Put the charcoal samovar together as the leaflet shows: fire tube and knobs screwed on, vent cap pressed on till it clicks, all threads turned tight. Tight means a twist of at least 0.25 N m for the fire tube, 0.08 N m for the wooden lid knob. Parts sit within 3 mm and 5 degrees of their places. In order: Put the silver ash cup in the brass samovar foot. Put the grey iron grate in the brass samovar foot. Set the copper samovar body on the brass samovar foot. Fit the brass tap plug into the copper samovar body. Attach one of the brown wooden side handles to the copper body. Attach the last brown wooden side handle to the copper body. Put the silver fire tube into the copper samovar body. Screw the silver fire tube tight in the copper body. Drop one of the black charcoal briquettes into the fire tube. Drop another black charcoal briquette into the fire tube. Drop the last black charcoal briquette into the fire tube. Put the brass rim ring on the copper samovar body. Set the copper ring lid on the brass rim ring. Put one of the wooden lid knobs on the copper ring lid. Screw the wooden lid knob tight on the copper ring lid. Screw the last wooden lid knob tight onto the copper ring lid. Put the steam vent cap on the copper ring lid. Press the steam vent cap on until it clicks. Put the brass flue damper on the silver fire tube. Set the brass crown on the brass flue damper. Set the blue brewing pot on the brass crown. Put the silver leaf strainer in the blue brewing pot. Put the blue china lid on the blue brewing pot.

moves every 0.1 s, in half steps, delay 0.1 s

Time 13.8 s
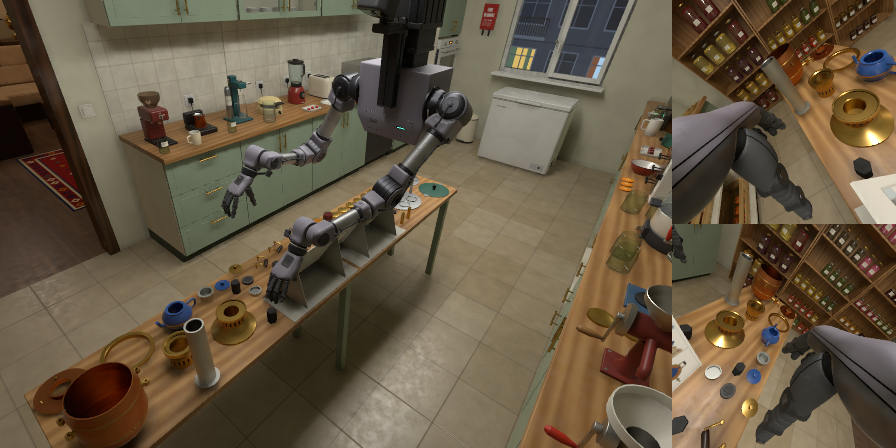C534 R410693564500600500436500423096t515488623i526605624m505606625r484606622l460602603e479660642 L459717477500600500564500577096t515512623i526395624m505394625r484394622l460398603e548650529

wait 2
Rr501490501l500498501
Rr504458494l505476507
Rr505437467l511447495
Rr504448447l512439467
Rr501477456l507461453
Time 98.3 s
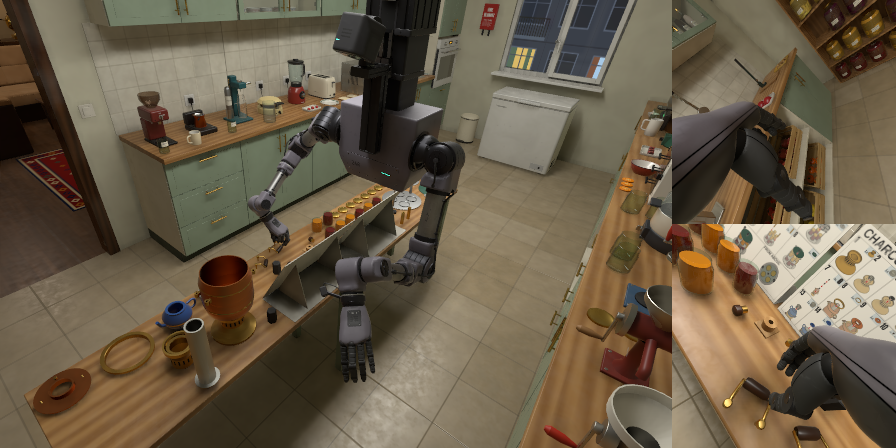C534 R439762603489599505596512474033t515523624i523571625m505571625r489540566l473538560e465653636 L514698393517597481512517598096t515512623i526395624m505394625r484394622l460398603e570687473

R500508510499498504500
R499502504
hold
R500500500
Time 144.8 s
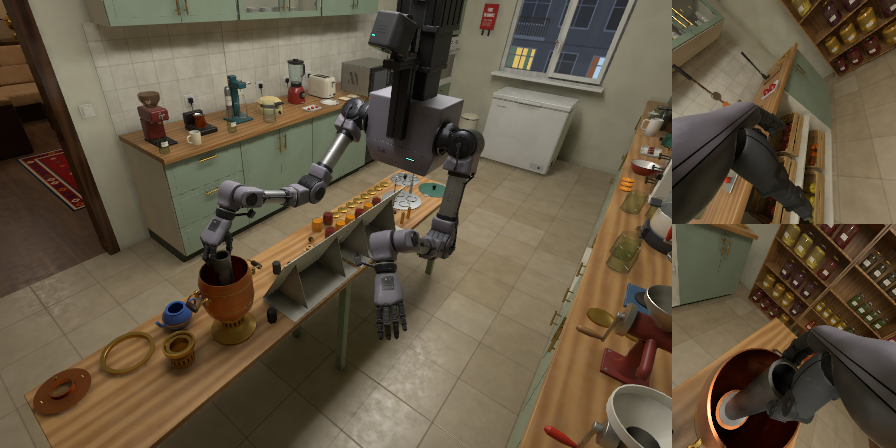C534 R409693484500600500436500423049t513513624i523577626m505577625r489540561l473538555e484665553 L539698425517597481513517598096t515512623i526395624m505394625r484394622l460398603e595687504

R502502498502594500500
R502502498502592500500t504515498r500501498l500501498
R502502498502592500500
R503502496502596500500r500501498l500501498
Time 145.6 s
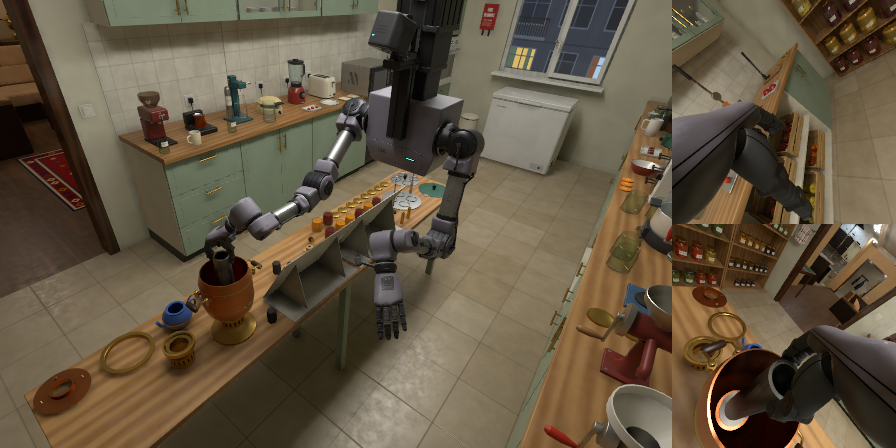C534 R409693484500600500405500532050t514513624i523578626m505578626r488542557l472540552e486650538 L539698425517597481513517598096t515512623i526395624m505394625r484394622l460398603e595687505

R502502498500492498500t500499500i500501500
R500502498500460498500t500498500m500500499
R502502498500426500500t500496500i500502500m500502500
R502502500500410500500t500494500i501506500m500507500r500500503l500499502
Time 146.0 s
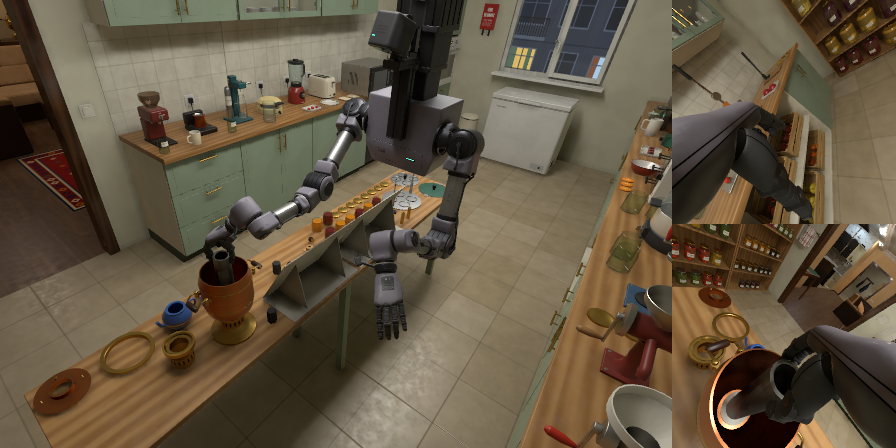C534 R409693484501600500401501512053t514511624i523580626m505580625r488541557l472539553e489657542 L539698425517597481513517598096t515512623i526395624m505394625r484394622l460398603e595687504

R500500500500406500500t501496500m500508500r500499505l500499504
R498498500500408500500t501499500r500499506l500499504
R500498500500408500500m500501500r500499505l500499504
R500500500498408500500
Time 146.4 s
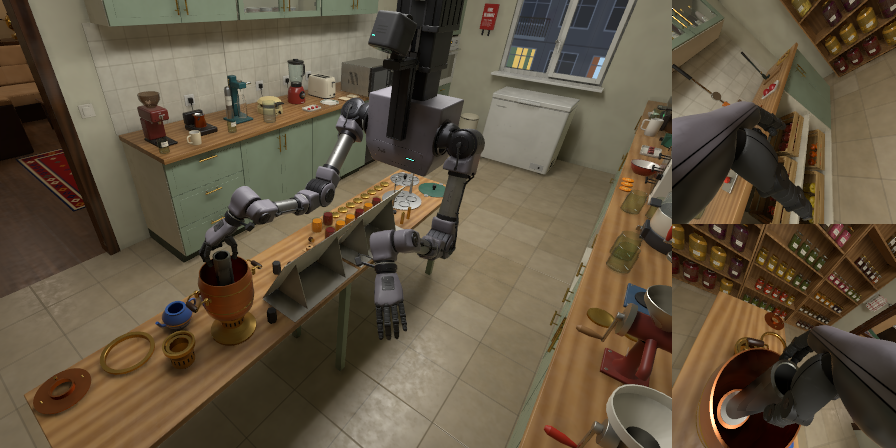C534 R409693484500600501417500445064t515507624i524585626m505588625r489540563l473538557e486664551 L539698425517597481513517598096t515512623i526395624m505394625r484394622l460398603e595687504

R500500502498406500500m500498500r500500502
R500498502498408500500l500500501
R500500500500406498500t500502500i500499500m500498500
R498500500500408498500t500506500i500495500m500495500r500500501
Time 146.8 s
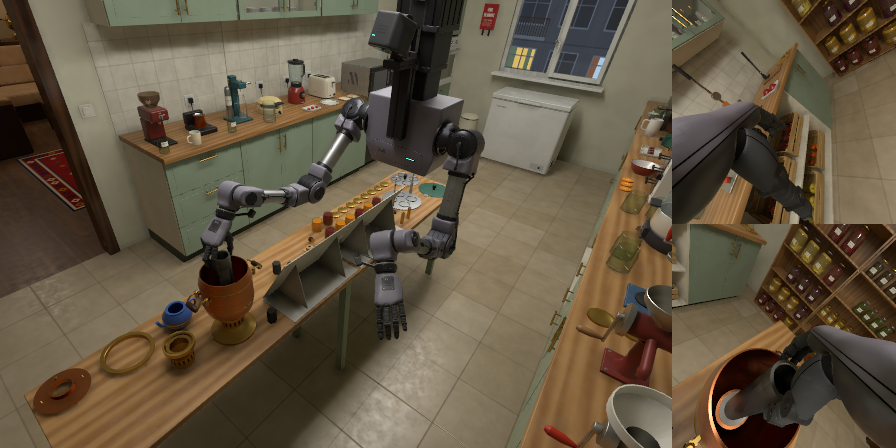C534 R409693484499600500473500404063t515508624i524585626m505586625r489540565l473538559e474660556 L539698425517597481513517598096t515512623i526395624m505394625r484394622l460398603e595687504

R498498500498416498500i499492500m500492500
R500496502498448498500t500501500i500496500m500495500
Rt500499500i500495500m500495500
R502502500500500498500t500503500i500499500m500499500
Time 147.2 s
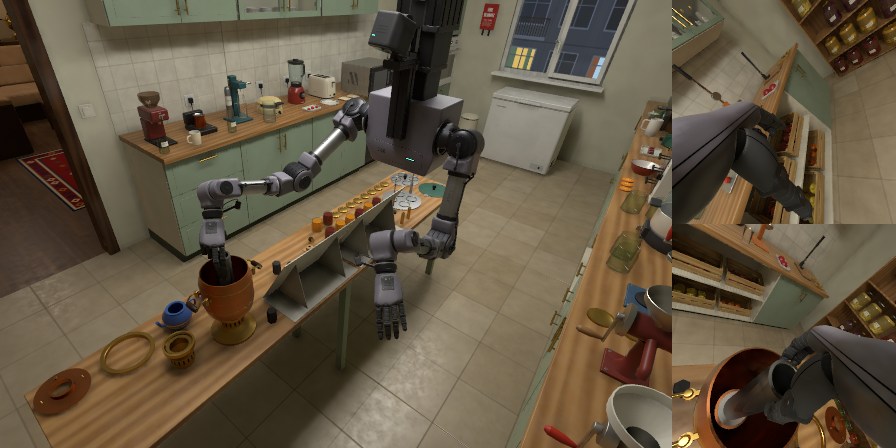C534 R409693484499600499521500402054t515511624i523579626m505579625r489540566l473538559e466650554 L538698425517597481513517598096t515512623i526395624m505394625r484394622l460398603e595687504

R500500500500510498500t500508500i500497500m500498500r500501498l500500499
R500500500502542498500t501514499i500495499m500495499r500500497l500500497
R500502500502576500500t501516498i499493499m500494498
R502502498500592500500t502516498i499491499m500493498r500500497
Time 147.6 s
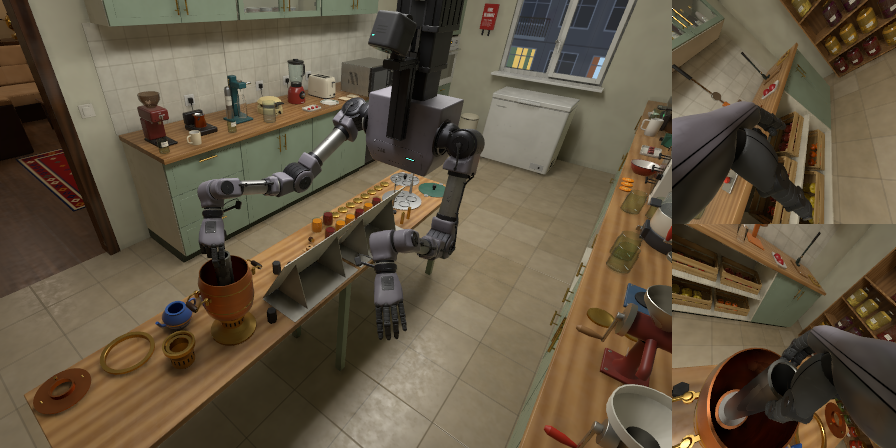C534 R409693484500600501501501400049t514513624i523578625m505577625r489540564l473538557e471657556 L538698425517597481513517598096t515512623i526395624m505394625r484394622l460398603e595687504

R502502498498594500500i499491499r500500497l500500498
R502502498500594500500m500493499l500500498
R502502498500594500500t504515498r500500497l500500498
R502502498500596500500l500501498
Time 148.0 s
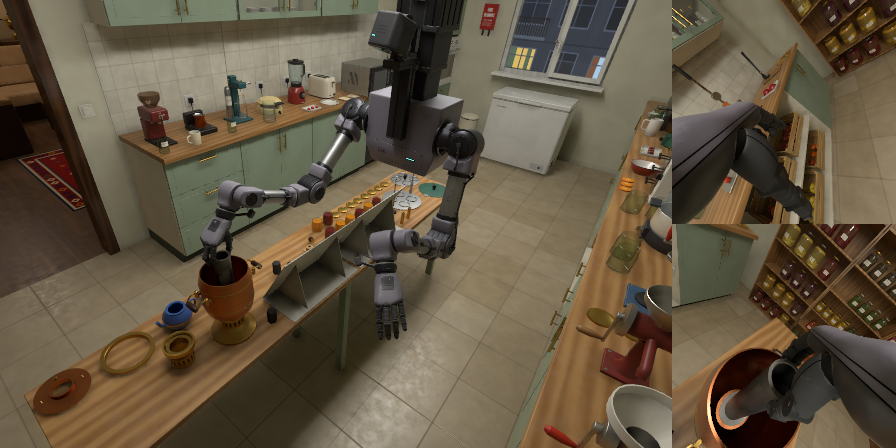C534 R409693484500600500436500423048t513514624i523577625m505577625r489540561l473538555e484665553 L539698425517597481513517598096t515512623i526395624m505394625r484394622l460398603e595687504

R502502498502594500500
R503502496502594500500r500501497l500501498
R503502496502594500500
R503502496502594500500
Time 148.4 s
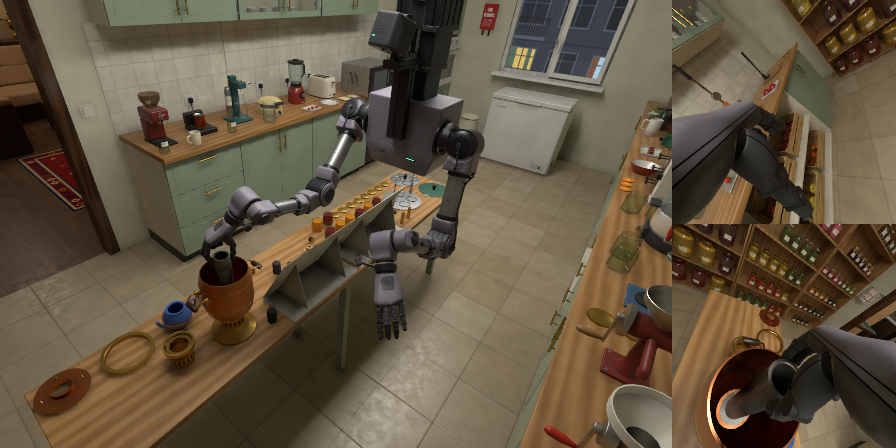C534 R409693484501600500402501482048t514514624i523577625m505576625r488541558l473539553e489660544 L539698425517597481513517598096t515512623i526395624m505394625r484394622l460398603e595687504

R503500496502588500500r500501499l500501499
R503500496500554502500
hold
R503500496500504500500t505515498r500501500l500501499
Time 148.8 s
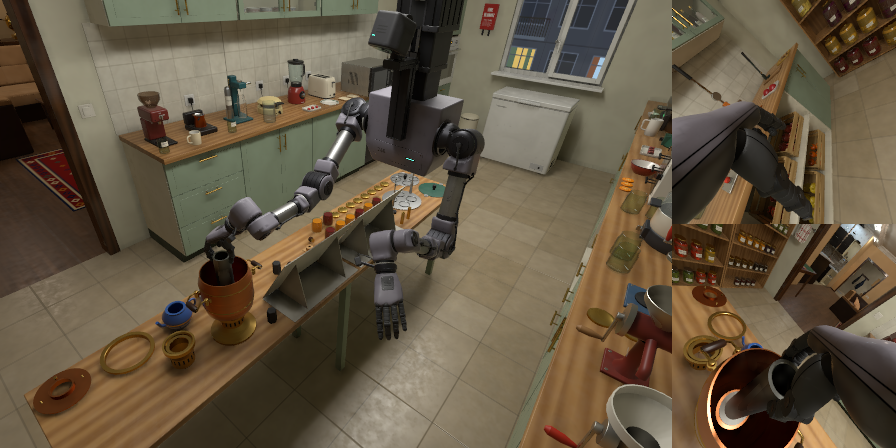C534 R409693484500600500405500532048t513514624i523577625m505577625r488542556l472540552e486650538 L539698425517597481513517598096t515512623i526395624m505394625r484394622l460398603e595687504

hold
hold
R500500498
hold
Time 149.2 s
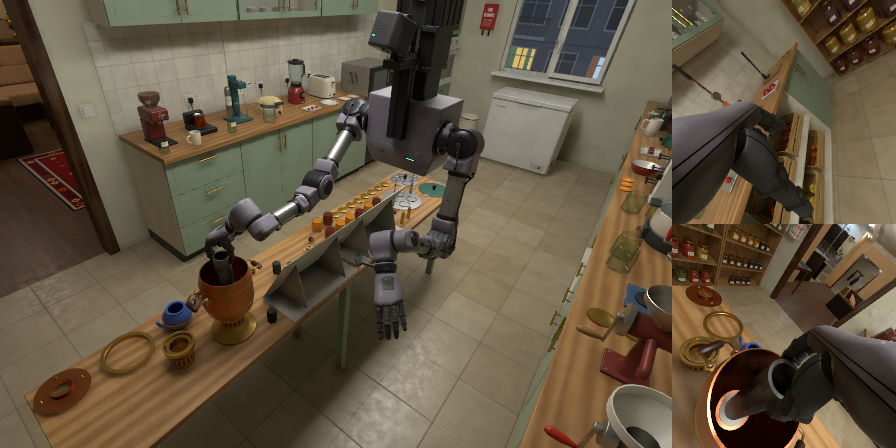C534 R409693485500600500406500533048t514514624i523577625m505577625r488543556l472540551e486650538 L539698425517597481513517598096t515512623i526395624m505394625r484394622l460398603e595687504

R500500498
hold
Rt504513499i499492499m500494499
R501500496t501505500i500497500m500498500
R501500494500498500500t499500500i500501500m500501500
Rt500499500
R503500496500494498500i500501500m500501500
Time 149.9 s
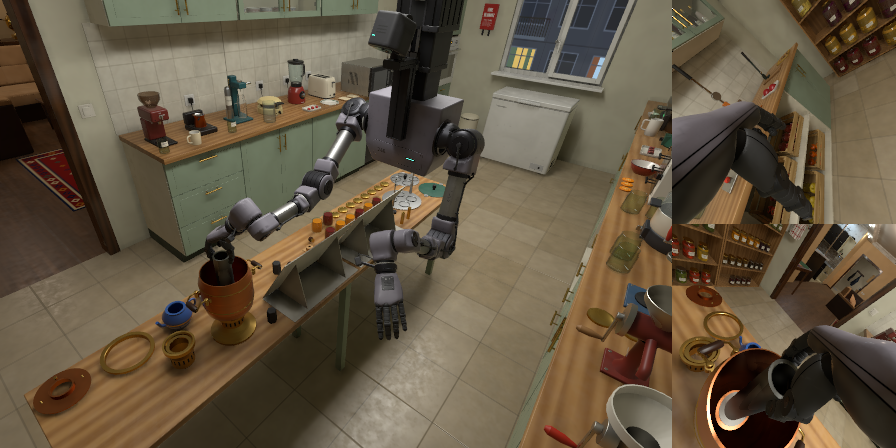C534 R409693484500600500405500532051t514513624i523579626m505578626r488543556l472540551e486650538 L539698425517597481513517598096t515512623i526395624m505394625r484394622l460398603e595687504

R502500498500466498500t501499500
R500502498500430500500t500498500i500502500m500501500
R502504500500410500500t500495500i501506500m500506500r500499502l500499502
R502500500500408500500m500508499r500499505l501498505
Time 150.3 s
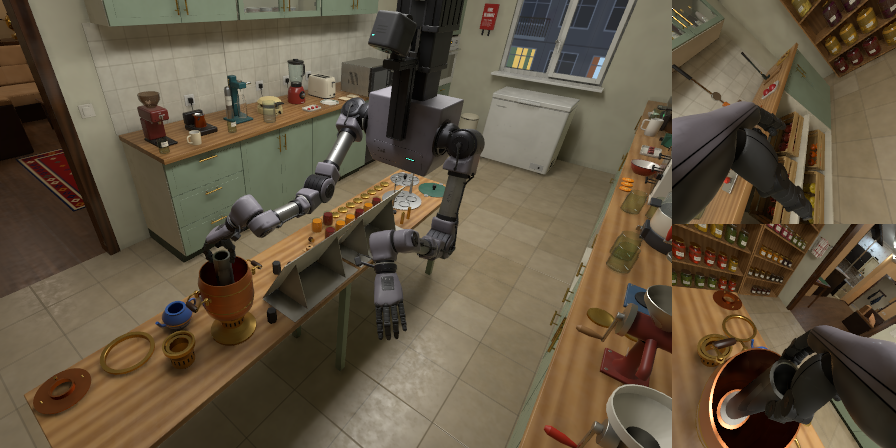C534 R409693484500600500400500506053t515512624i523580626m505580626r488543556l472540551e488657542 L539698425517597481513517598096t515512623i526395624m505394625r484394622l460398603e595687504

R498498500500406500500r500497506l501497505
R498498500498406500500m500502500r500498506l500498505
R500500500498408500500m500499500r500499505l500499504
R500500500500408500500l500500503
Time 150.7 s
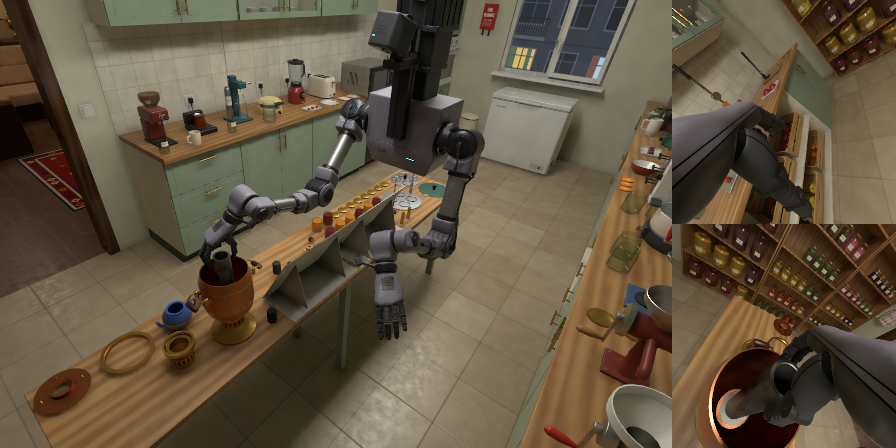C534 R409693484500600501426500433064t514507624i524586626m505587625r489540563l473537557e484665553 L539698425517597481513517598096t515512623i526395624m505394625r484394622l460398603e595687504

R500500500500408498500
R500500500498408498500t501502500m500499500r500500501l500500501
R498498502498406498500t501505500i500497500m500496500
R498498502498408498500t500508500i499493500m500492500
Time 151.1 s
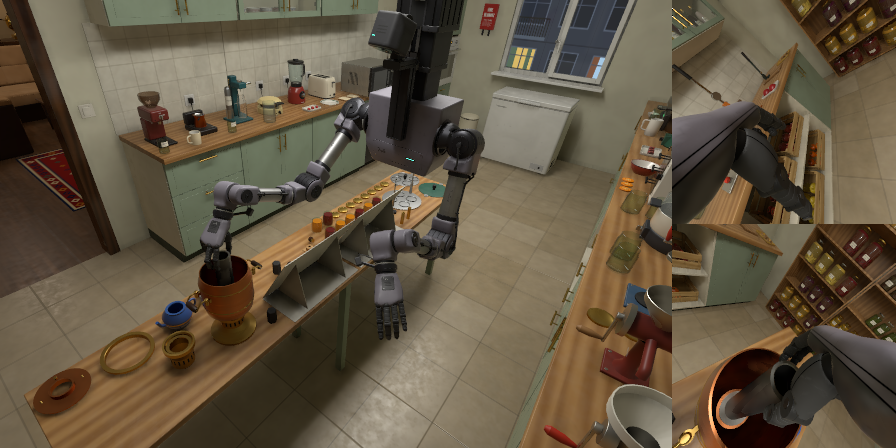C534 R409693484499600501477501403064t515507624i524586626m505586625r489540565l473537559e475661556 L539698425517597481513517598096t515512623i526395624m505394625r484394622l460398603e595687504

R500496500498440498500t500505500i499490500m500495500
Rt499500500i500496500m500495500
R502502500t500499500i500496500m500496500
R500500500500504498500t501505500i500499500m500498500
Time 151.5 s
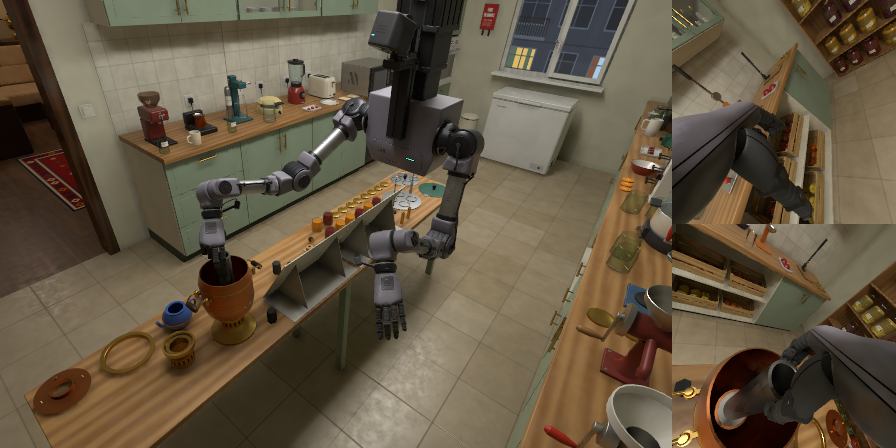C534 R409693484499600500521500402053t514510624i523578626m505579625r489540566l473537559e466650554 L539698425517597481513517598096t515512623i526395624m505394625r484394622l460398603e595687504

R498500500500534500500t501512499i500496499m500497499r500500497l500500498
R500502500502570500500t501516499i500494499m500496499
R504502501500590498500m500496499r500500497l500500497
R502502498500594500500t503515499i499491499m500493499r500500497
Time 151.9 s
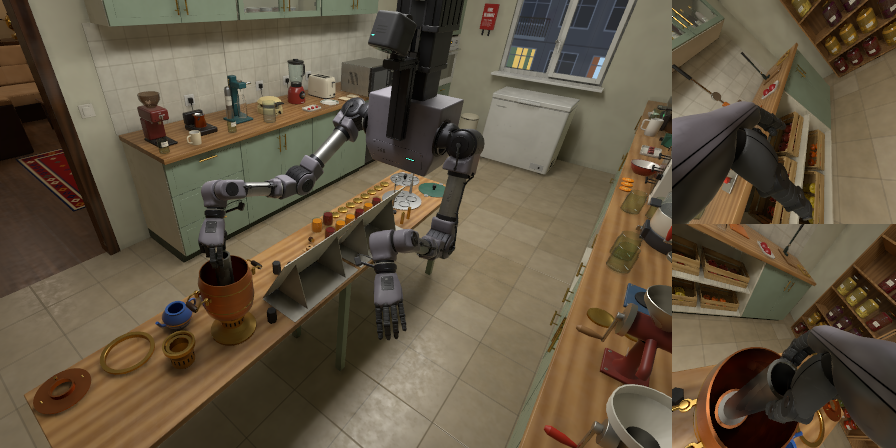C534 R409693484500600501487501401049t513513624i523577625m505577625r489540563l473537558e474660556 L539698425517597481513517598096t515512623i526395624m505394625r484394622l460398603e595687504

R502502498500594500500l500500498
R502502498500594500500r500500497l500500498
R502502498500594500500t504515498r500500497l500500498
R505502497500596500500
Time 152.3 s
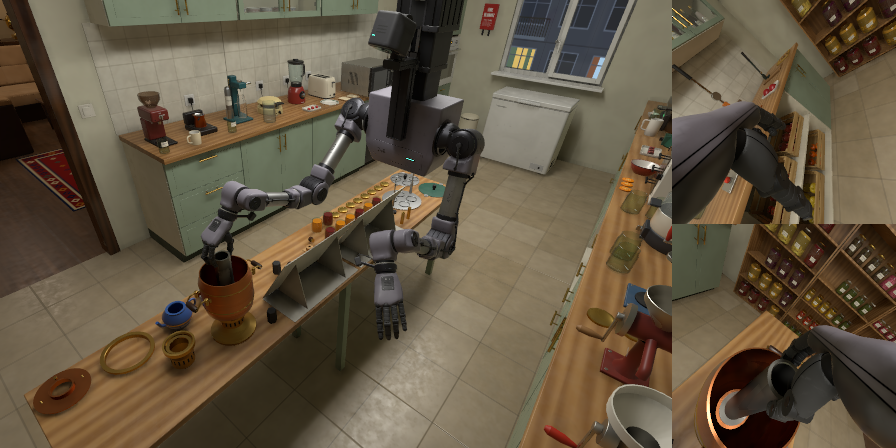C534 R409693484500600500426500433048t513513624i523577625m505576625r489540560l473537555e485665551 L539698425517597481513517598096t515512623i526395624m505394625r484394622l460398603e595687504

R505502497502594500500r500501497l500501498
R503502496502594500500
R503502496502594500500
R503502496502588500500t503513499i499492499m500495499r500501499l500501499
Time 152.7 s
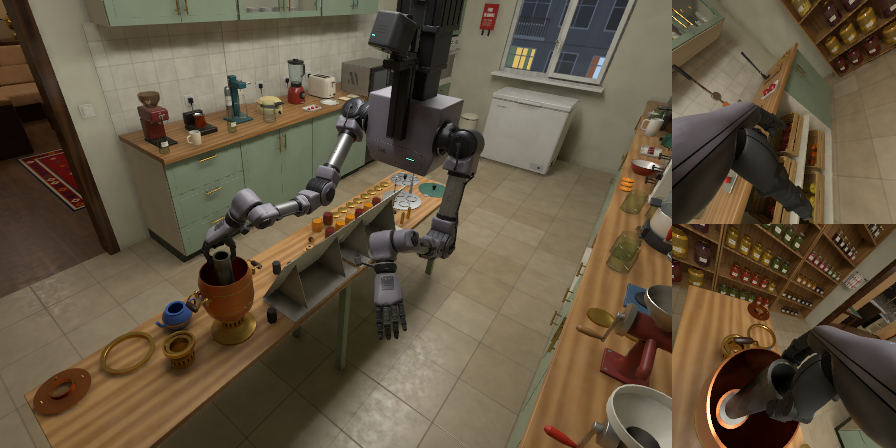C534 R409693484501600500400501497048t514513624i523577625m505576625r488541557l473538553e488657542 L539698425517597481513517598096t515512623i526395624m505394625r484394622l460398603e595687505

R503500496500562502500t501505500i500497500m500498500r500501500l500500499
Rt501500500i500501500m500501500r500500501l500500501
R503502496500502500500t501499500r500499501l500499501
R503502496500496498500i500501500
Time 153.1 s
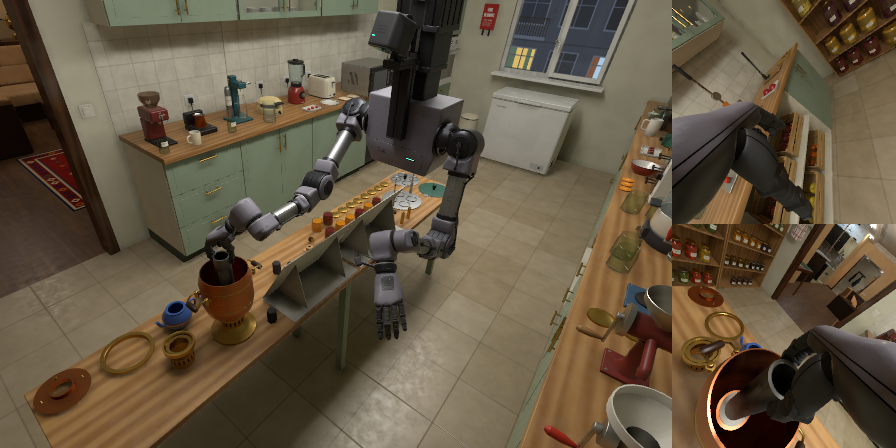C534 R409693484500600500405500532051t513512624i523578626m505578625r488541557l473538553e486650538 L539698425517597481513517598096t515512623i526395624m505394625r484394622l460398603e595687504

R503502496500466498500t501499500m500500499
R500500498500430500500t500498500i500502500m500501500
R502502500500412500500t500494500i501507500m500506500r500500502l500500501
R502500500500408500500t501495500i501508500m500508500r500499505l500500504
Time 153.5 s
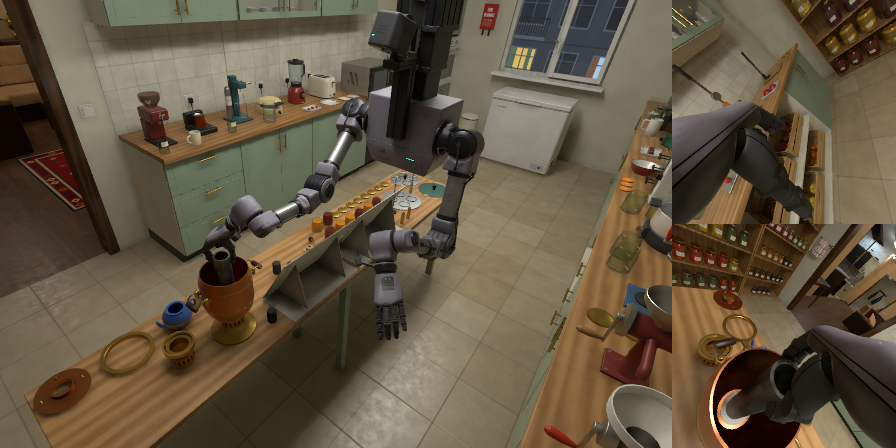C534 R409693484500600500400500498055t514511624i523580626m505580625r488541557l473538553e489660544 L539698425517597481513517598096t515512623i526395624m505394625r484394622l460398603e595687504

R500498500500406500500t501498500i500505500r500499506l500500505
R498500500500408500500m500502500r500500506
R498500500498406500500i500499500r500500504l500500502
R500500502498406500500l500500501
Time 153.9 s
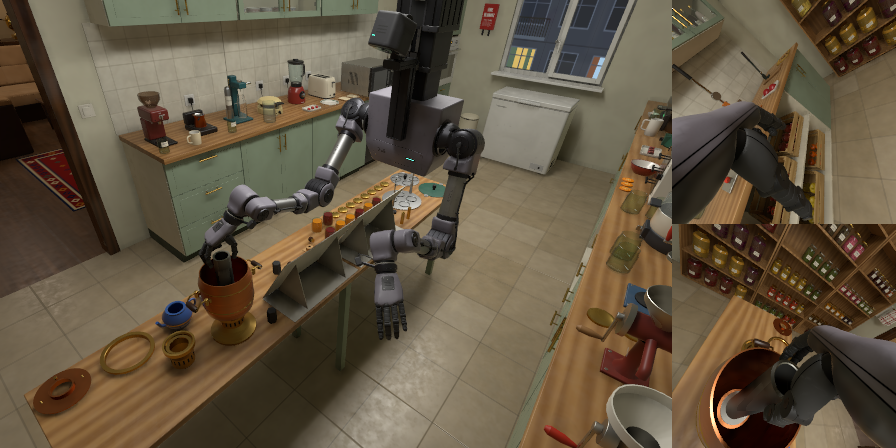C534 R409693483500600501426500433065t514507624i524587626m505587625r489540564l473538558e484665553 L539698425517597481513517598096t515512623i526395624m505394625r484394622l460398603e595687504

R500500502500408500500m500499500l500500501
R500498500500408498500t500501500r500500501
R498498500498408498500t500505500i500497500m500496500
R498498502498410498500t500508500i499494500m500492500
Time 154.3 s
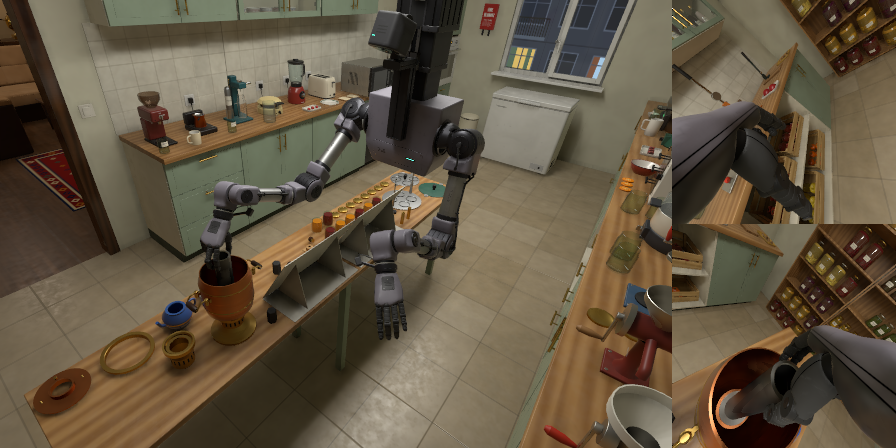C534 R409693483499600501486501401063t515508624i524586626m505586625r489540566l473538559e471657556 L539698425517597481513517598096t515512623i526395624m505394625r484394622l460398603e595687504

R500498502498440498500t500505500i499491500m500493500
R500498502500478498500t500499500i500496500m500495500
R502500500i500495500m500496500
R500500500500504498500t500503500i500499500m500499500
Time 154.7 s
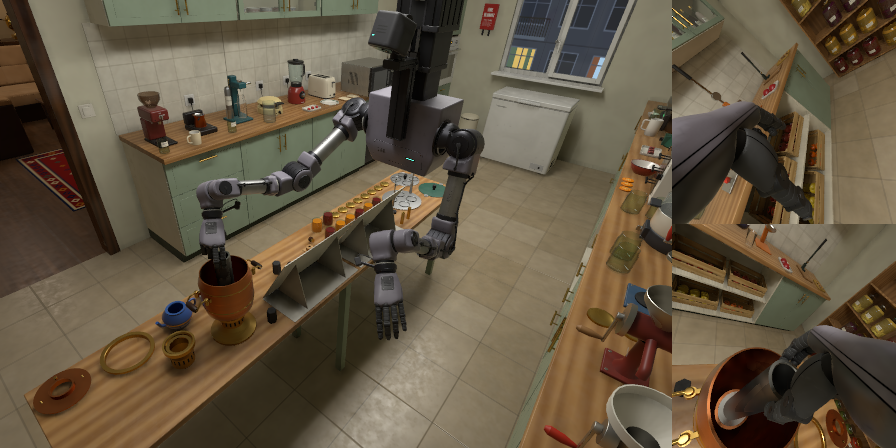C534 R409693484499600500521500402053t515510624i523578626m505578625r489540566l473538559e466650554 L539698425517597481513517598096t515512623i526395624m505394625r484394622l460398603e595687504

R498500500500534498500t501510499i500496499m500497499r500500498l500500498
R500502500500570500500t501516499i500495499m500495499r500500497
R502502500500588500500i500493499l500500497
R502502500500592500500t502516499i499491499m500492499r500500497
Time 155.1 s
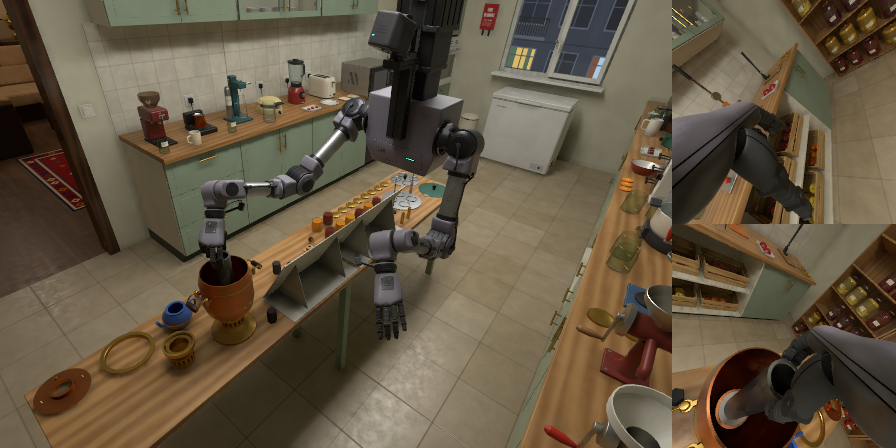C534 R409693484499600500487500401050t514513624i523577625m505577625r489540564l473538557e474660556 L539698425517597481513517598096t515512623i526395624m505394625r484394622l460398603e595687504

R502502498500594500500r500500497l500500498
R502502498500596500500t503515498m500491498l500500498
R502502498500594500500r500500497l500500498
R502502498502592500500l500501498
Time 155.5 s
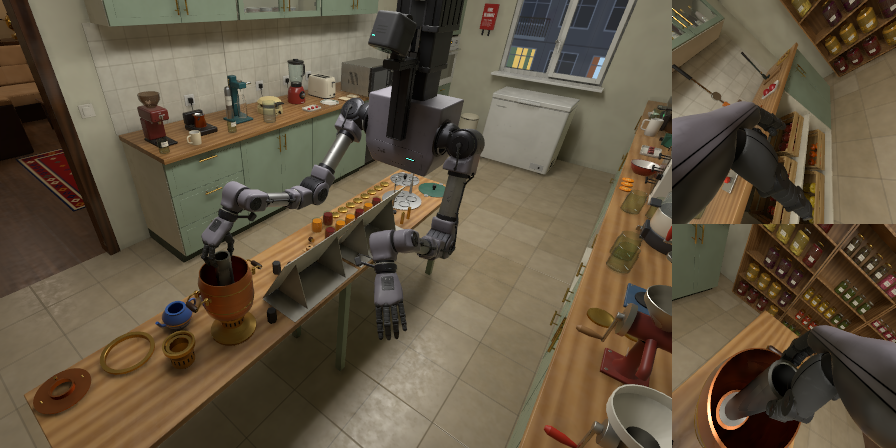C534 R409693484500600500431500427049t514513625i523577626m505577625r489540561l473538555e483665553 L539698425517597481513517598096t515512623i526395624m505394625r484394622l460398603e595687504

R502502498502592500500r500501497l500501498
R502502498502594500500
R502502498502594500500r500501498l500501498
R503502496502592500500
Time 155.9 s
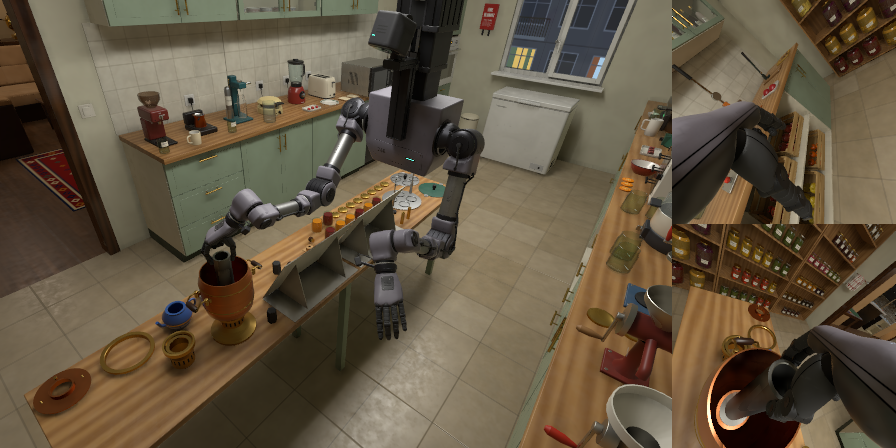C534 R409693484500600500400500497049t514513624i523577625m505577625r488541558l473539553e488657542 L539698425517597481513517598096t515512623i526395624m505394625r484394622l460398603e595687505

R504502499500562500500
R504500499500524500500t504515498m500492498r500501499l500501499
hold
hold
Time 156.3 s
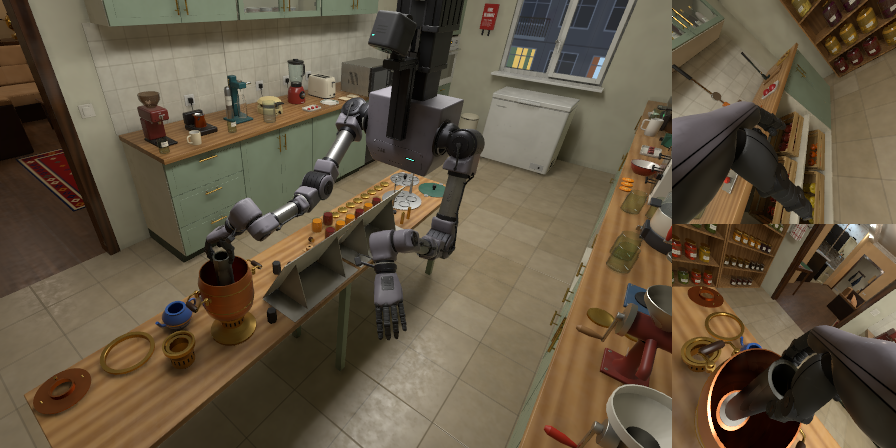C534 R409693484499600500406500533049t515513624i523577626m505577625r488542556l472540551e486650538 L539698425517597481513517598096t515512623i526395624m505394625r484394622l460398603e595687504

R500500498500500500500
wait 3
Rt502514499r500501500
Rt501507499i500496499m500496499
R503502496502498498500t500499500i500501500m500500501r500499500
R503502496502496498500m500501500r500499500
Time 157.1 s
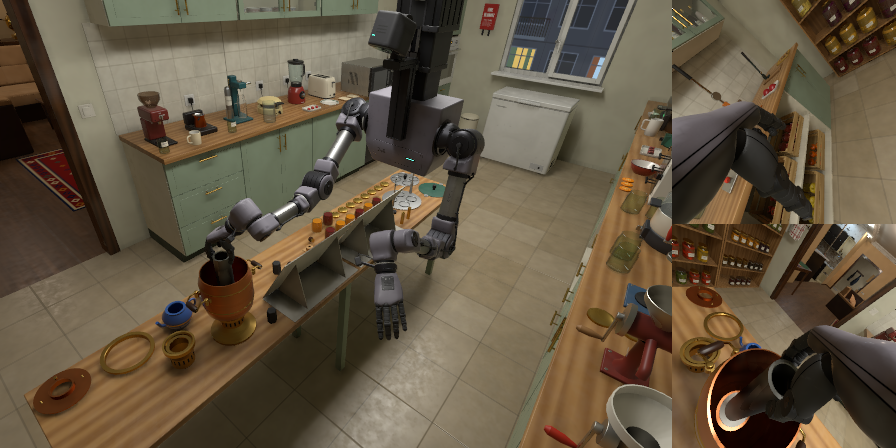C534 R409693484499600500405499533050t515512624i523578625m505577625r488543556l472540551e486650538 L539698425517597481513517598096t515512623i526395624m505394625r484394622l460398603e595687504

R503500496500490498500
R502502498500460498500t500499500i500501500m500500499
R502502498500426500500t500498500i500501500m500501500
R502502500500410500500t500495500i501506500m500505500r500500501l500500501
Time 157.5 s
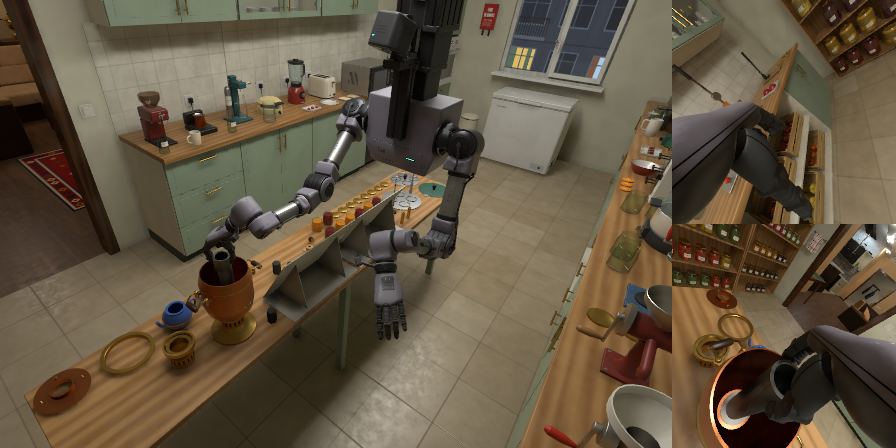C534 R409693484500600501400500504054t515511624i523580626m505580625r488542556l472540551e489657542 L539698425517597481513517598096t515512623i526395624m505394625r484394622l460398603e595687504

R500500500500406500500i501508500m500508500r500499505l500499504
R500498500500408500500t500498500
R500500500500406500500i500502500m500503500r500499506l500499504
R500500502498408500500m500499500r500499505l500499504
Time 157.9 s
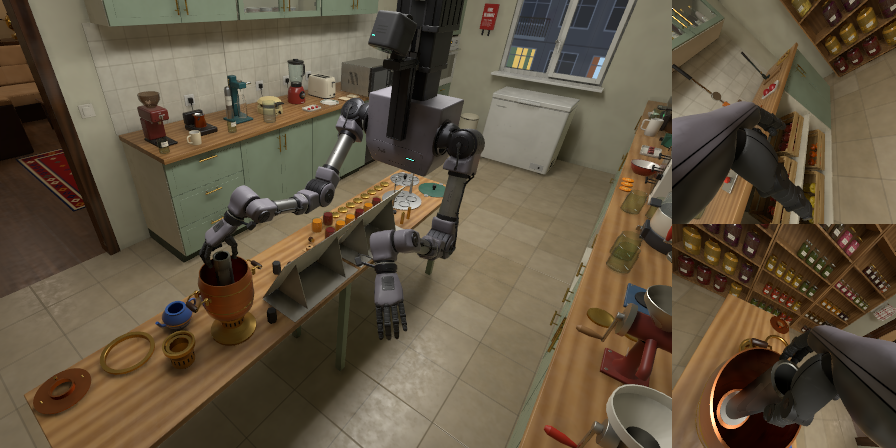C534 R409693484500600501417500444065t515507624i524587626m505587625r489541561l472539554e488664549 L539698425517597481513517598096t515512623i526395624m505394625r484394622l460398603e595687504

R500500502498408498500m500499500r500499504l500499504
R498498500500408498500r500500503l500499503
R498498500500406498500t500503500m500498500l500499502
R500498500498408498500t500506500i500496500m500495500
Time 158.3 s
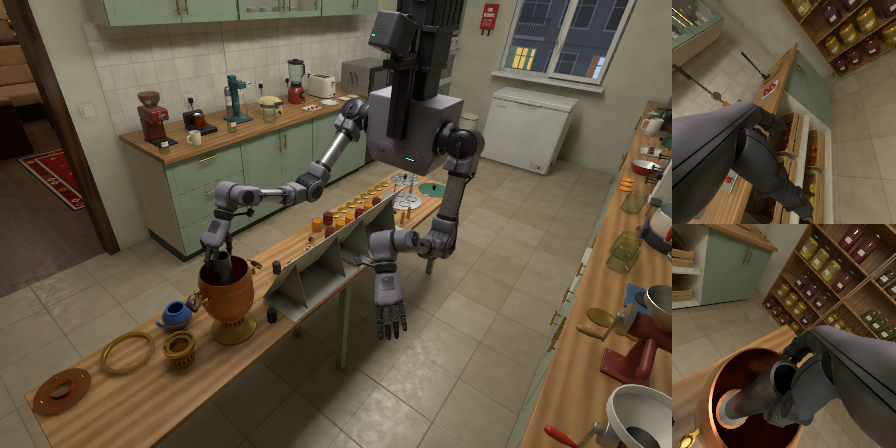C534 R409693484499600501480501402063t515508624i524586626m505586625r489540566l473538559e474660556 L539698425517597481513517598096t515512623i526395624m505394625r484394622l460398603e595687504

R500500502498412498500i499493500m500492500
R500498502498448498500t501500500i499490500m500495500
Rt500499500i500496500m500495500
Ri500496500m500496500
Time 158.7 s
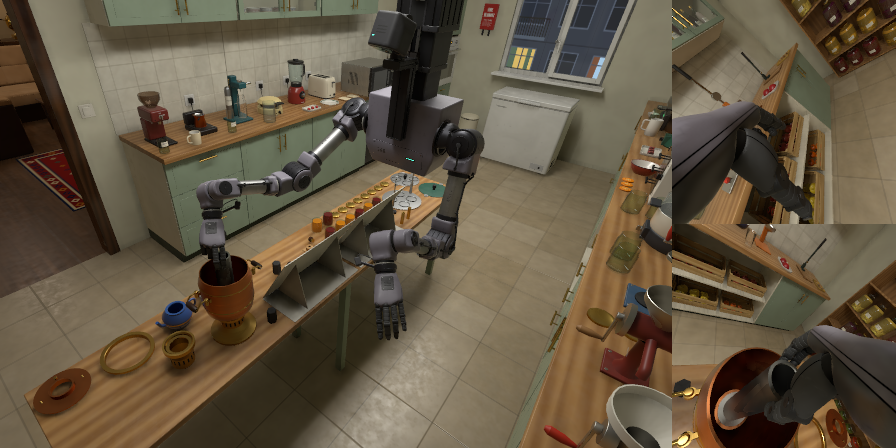C534 R409693484499600499521500402054t515510624i523578626m505579626r489540566l473538559e466650554 L538698425517597481513517598096t515512623i526395624m505394625r484394622l460398603e595687504

R498500500502508498500t500505500i500499499m500498499r500500499
R498500500502542500500t501512499i500496499m500496499r500500497l500500498
R500502500500576500500t501517498i500494499m500494498
R504504501500592500500i499493499r500500497l500500497
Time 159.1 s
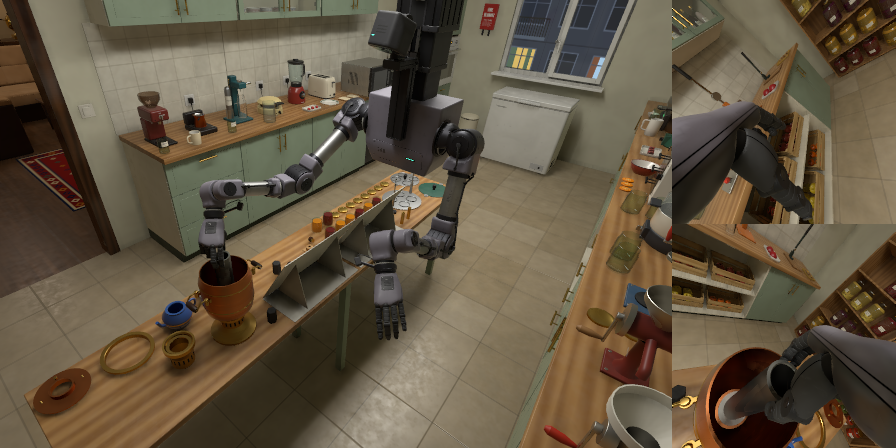C534 R409693484499600500492500400050t514512624i523577625m505577625r489540564l473538558e471658556 L539698425517597481513517598096t515512623i526395624m505394625r484394622l460398603e595687504

R502502500500594500500t503515499i499491499m500492499r500500497
R502502498500592500500l500500498
R502502498500592500500m500492498r500500497l500500498
R502502498500594500500r500501497l500500498
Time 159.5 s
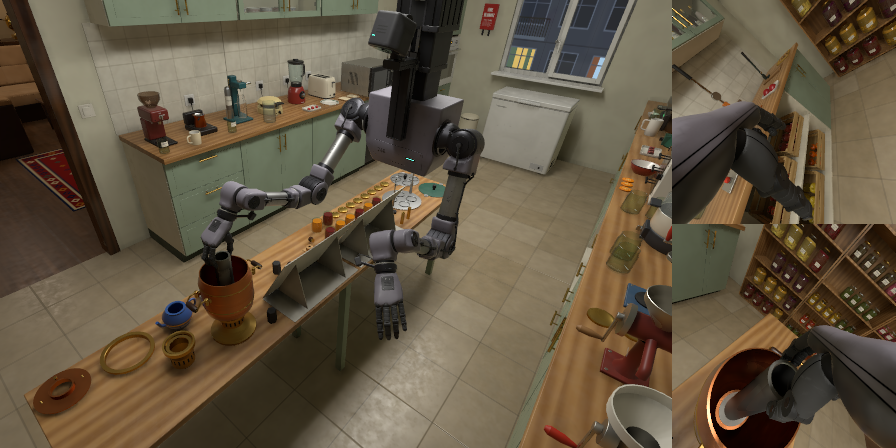C534 R409693484500600500430500429049t514513624i523577625m505576625r489540561l473538555e484665553 L539698425517597481513517598096t515512623i526395624m505394625r484394622l460398603e595687504

R504502499502594500500
R504502499502594500500r500501497l500501498
R504504499502596500500
R505502497500592500500
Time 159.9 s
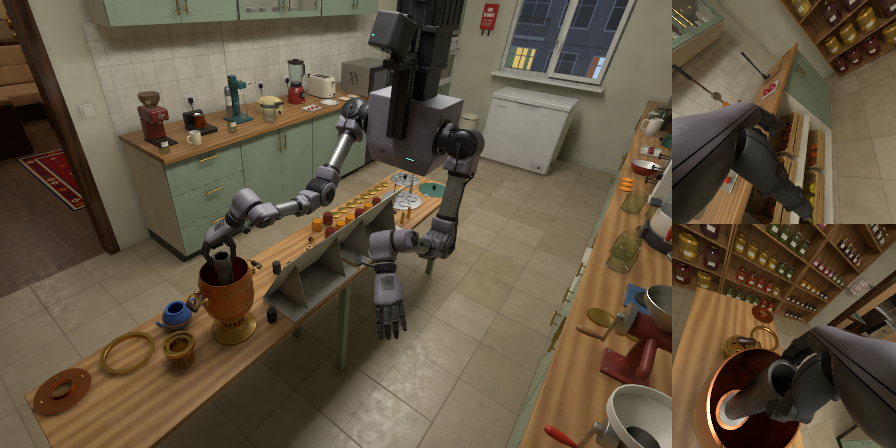C534 R409693484500600500400500492049t514513624i523577625m505577625r488542557l473538553e489660544 L539698425517597481513517598096t515512623i526395624m505394625r484394622l460398603e595687504

R503502496500588500500t503511499i499493499m500494499r500501499l500500499
R503502496502554500500t501504500i500498500m500498500r500500501l500499500
Rt501500500i500501500m500501500l500500501
Rt501499500l500500501
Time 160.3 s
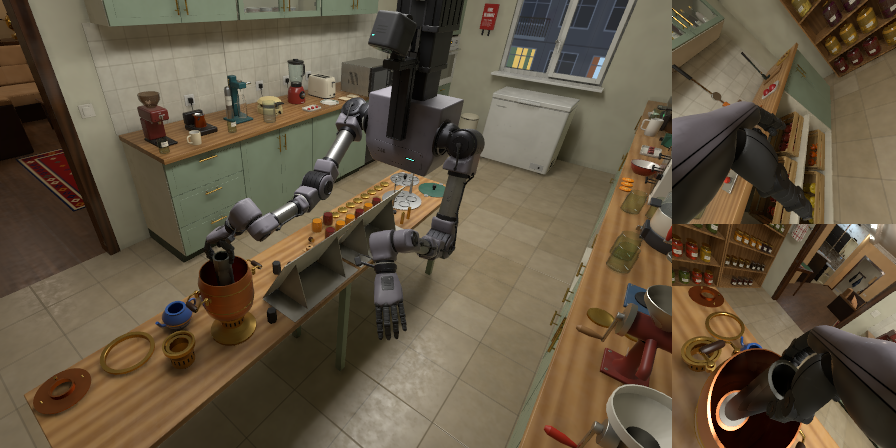C534 R409693484500600500405500532051t513512624i523578625m505578625r488542557l473538553e486650538 L539698425517597481513517598096t515512623i526395624m505394625r484394622l460398603e595687505

R502502498500492498500i500501500
R502502498500458498500t500499500m500500499
R502502498500424500500t500497500i500503500m500502500
R502502500500410500500t500494500i501507500m500507500r500499502l500500502
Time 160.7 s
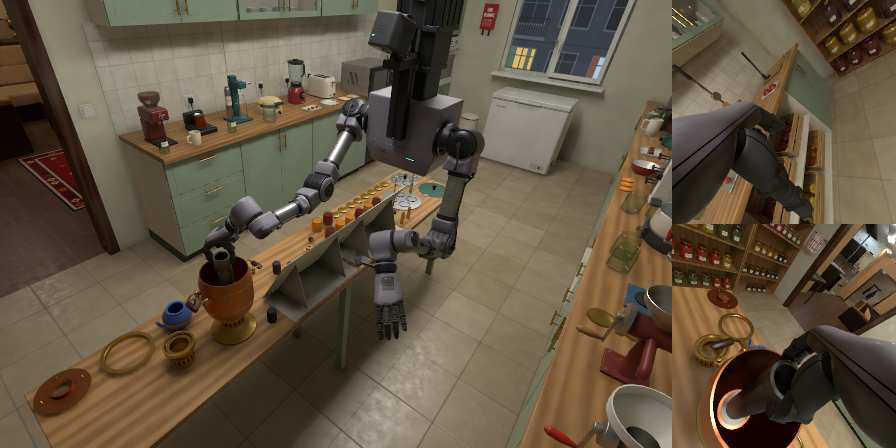C534 R409694484500600500400500502054t514511624i523580625m505580625r488542557l473538553e489657542 L539698425517597481513517598096t515512623i526395624m505394625r484394622l460398603e595687504

R500500500500410500500t501496500m500508500r500499505l500499504
R500498500500410500500t501498500r500499506l500499504
R500500500500406500500i500501500m500501500r500499506l500500504
R500500502498406500500
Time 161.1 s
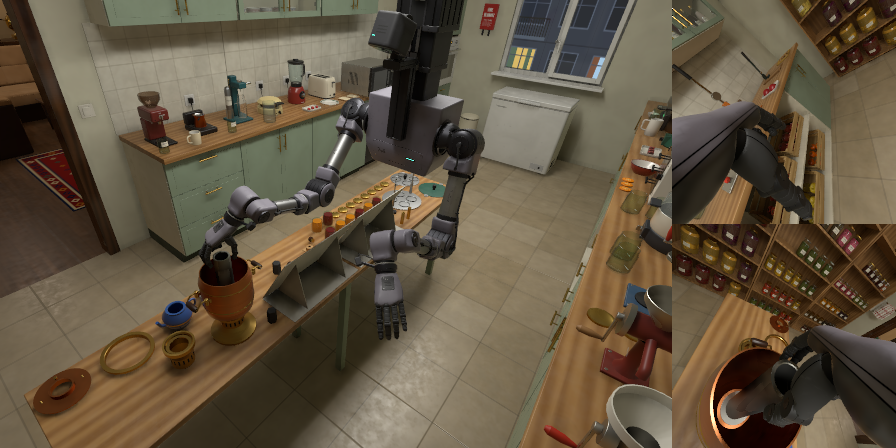C534 R409694484500600501416500445065t515507624i524586625m505588625r489540563l473537557e488664549 L539698425517597481513517598096t515512623i526395624m505394625r484394622l460398603e595687504

R500500502498406500500r500500502
R500498500500406498500
R498498500500406498500t500502500i500498500m500498500r500500501
R498498500498408498500t500506500i500495500m500495500
